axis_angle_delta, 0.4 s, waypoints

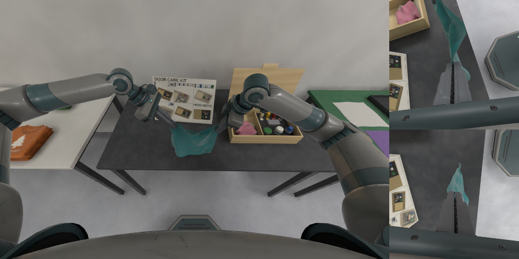R 518 -110 271, 14 28 -95, -97 22 -8, 2. L 523 95 297, -2 -55 -83, -99 15 -8, 3. Base. Head 0 52. Camera 131 1 769, 61 0 -79, 0 -100 0

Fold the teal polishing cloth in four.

right position: -1.1 -0.7 1.8; rotation: -0.60 0.36 0.71 14.4; gripper: 0.3
left position: -1.4 0.7 -1.4; rotation: -0.96 0.01 0.27 6.3; gripper: 0.4
base: 0.0 0.0 0.0
